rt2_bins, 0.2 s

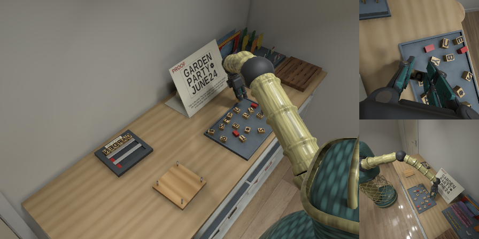R 765 -786 97, -27 -28 -92, -88 46 12, 31. Base. Camera 124 343 1149, 50 -50 -71, -70 -71 1

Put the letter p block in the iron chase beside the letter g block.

0 144 162 127 155 134 181 202 128 128 128
